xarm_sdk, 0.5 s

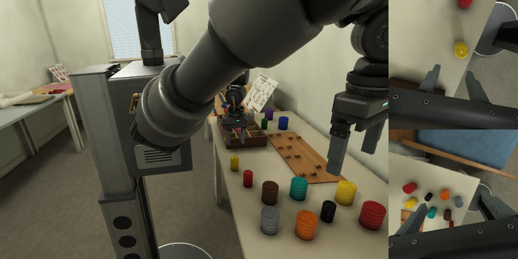R 420 -360 342, 0 0 -100, -90 -43 0, 110. L 342 151 126, 0 1 -100, -100 -3 0, 52. Base. Camera 110 -680 571, 6 91 -41, 99 -10 -7
right.set_servo_cartesian([419.5, -360.2, 342.2, 179.8, -0.1, -64.5])
right.set_gripper_position(850)
left.set_servo_cartesian([342.0, 151.2, 126.0, -179.9, 0.3, -88.5])
left.set_gripper_position(401)
base.move(0.0, 0.0, 0.0)

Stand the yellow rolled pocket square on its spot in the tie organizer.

right.set_servo_cartesian([419.4, -360.2, 342.5, 179.8, -0.1, -64.5])
left.set_servo_cartesian([329.2, 118.1, 98.6, -180.2, -0.2, -93.3])
base.move(0.1, 0.0, 0.0)
